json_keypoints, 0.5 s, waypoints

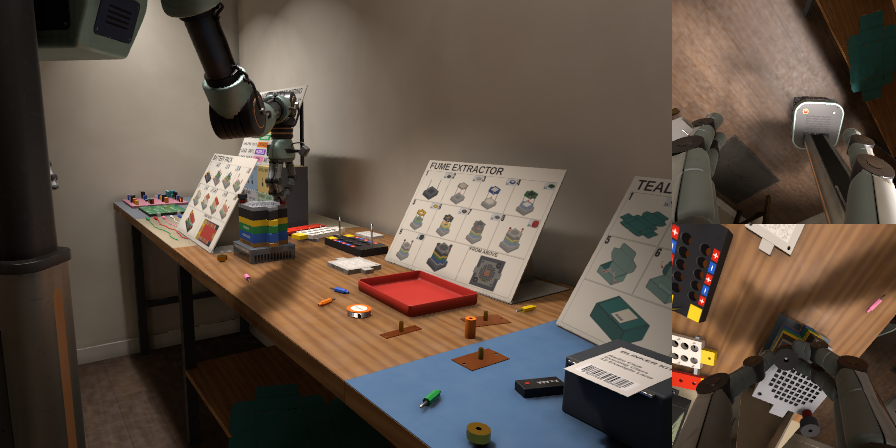R 573 -285 177, 0 0 -100, -94 34 0, 18, tips 0 -18 145, 12 17 146, -12 18 146. L 367 309 221, 0 0 -100, 0 -100 0, 126, tips 0 75 145, 12 -74 147, -12 -74 147. Base. Camera -797 -615 350, 97 13 -18, 14 -99 0
{"right": {"points": [573.3, -284.6, 297.4, 590.9, -291.4, 177.3, 555.3, -278.6, 177.4], "thumb": [0.0, -17.6, 144.7], "index": [11.5, 16.8, 146.1], "middle": [-11.5, 17.8, 146.2]}, "left": {"points": [367.2, 309.4, 341.5, 367.0, 236.1, 221.6, 367.0, 382.2, 221.4], "thumb": [0.0, 75.1, 145.4], "index": [11.5, -74.1, 146.5], "middle": [-11.5, -74.1, 146.5]}, "base": [0.0, 0.0, 0.000]}

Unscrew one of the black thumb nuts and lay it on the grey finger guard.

{"right": {"points": [572.8, -285.1, 297.2, 593.2, -292.2, 177.3, 553.0, -278.4, 177.2], "thumb": [0.0, -20.1, 144.6], "index": [11.5, 18.6, 146.0], "middle": [-11.5, 20.6, 146.2]}, "left": {"points": [367.4, 308.8, 341.5, 367.2, 235.6, 221.6, 367.2, 381.7, 221.5]}, "base": [0.0, 0.3, 0.000]}
